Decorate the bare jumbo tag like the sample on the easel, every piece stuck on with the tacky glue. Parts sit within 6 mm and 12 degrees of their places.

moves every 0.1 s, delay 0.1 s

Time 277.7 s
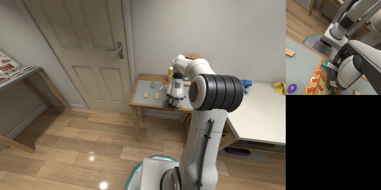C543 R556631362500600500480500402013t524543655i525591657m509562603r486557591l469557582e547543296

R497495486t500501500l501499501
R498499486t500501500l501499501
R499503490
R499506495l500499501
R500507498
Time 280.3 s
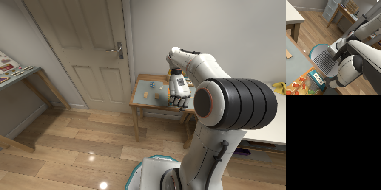C543 R554615350500600500521500402048t522518677i522614678m509562605r486557594l469555584e543536280

R499483489499482500500
R499483489499482499500t499500500
R498483489499482499500t498500500
R498483489500482500500
R499486490500485500500
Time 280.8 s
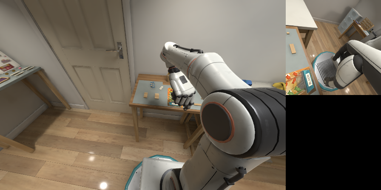C543 R554606345500600500551500414049t522518677i521615678m509562605r486557594l469555585e541533269

R500489492500489500500
R500494496499494499500
hold
hold
hold
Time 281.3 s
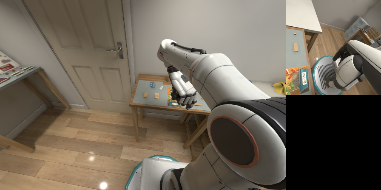C543 R553602342501600500565499424049t522518677i521615678m509562605r486557594l469555585e541531262

hold
hold
hold
R500500500
hold
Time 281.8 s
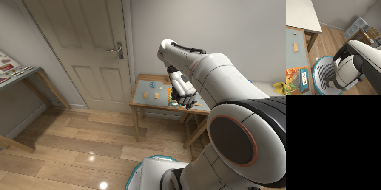C543 R553602342501600499565499424049t522518677i521615678m509562605r486557594l469555584e541531262

hold
hold
hold
hold
hold
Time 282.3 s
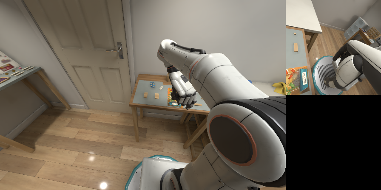C543 R553602342501600499565499424049t522518677i521615678m509562605r486557594l469555585e541532262

done
